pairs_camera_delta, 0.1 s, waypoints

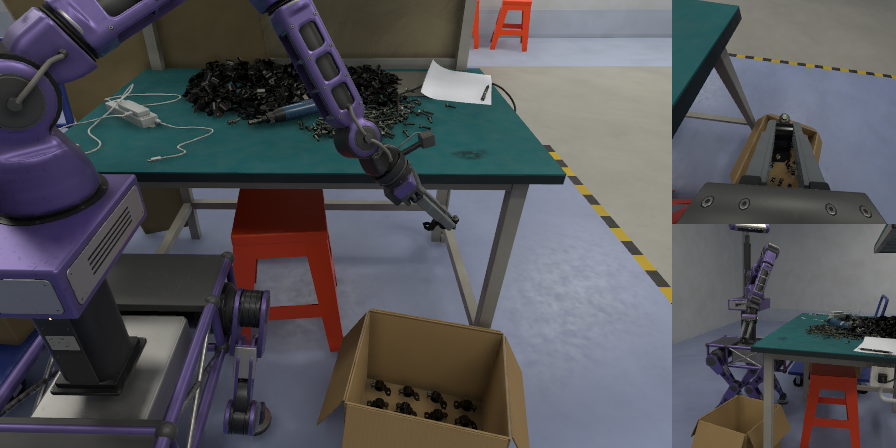R 212 -10 871, 72 56 40, 2 57 -82, 23. Camera 1215, -1 -82 -57

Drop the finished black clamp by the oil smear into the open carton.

position x=-6 y=+49 z=+20 rotation rx=+0.2 ry=+0.1 rz=-0.7 grip=-22
